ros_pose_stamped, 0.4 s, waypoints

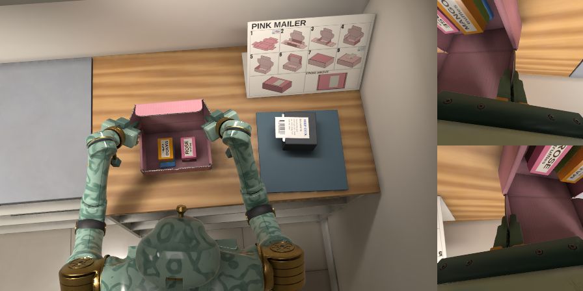R 555 -93 997, 57 35 -74, -49 87 4, 2. L 553 152 996, 58 -33 -75, 45 89 -4, 2. Base. Camera 31 -75 2306, 31 -3 -95, -8 -100 1
right_pose: {position: {x: 0.5553, y: -0.0934, z: 0.9967}, orientation: {x: -0.227, y: 0.905, z: 0.109, w: 0.342}}
right_gripper: {position: 0.0022}
left_pose: {position: {x: 0.5533, y: 0.1520, z: 0.9959}, orientation: {x: 0.212, y: 0.910, z: -0.100, w: 0.342}}
left_gripper: {position: 0.0022}
base: {forward: 0.0000, left: 0.0000, turn_left: 0.000}

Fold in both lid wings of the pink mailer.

right_pose: {position: {x: 0.5467, y: -0.0770, z: 0.9939}, orientation: {x: 0.020, y: 0.926, z: -0.007, w: 0.377}}
right_gripper: {position: 0.0000}
left_pose: {position: {x: 0.5449, y: 0.1357, z: 0.9940}, orientation: {x: -0.033, y: 0.924, z: 0.015, w: 0.380}}
left_gripper: {position: 0.0003}
base: {forward: 0.0001, left: -0.0004, turn_left: 0.001}
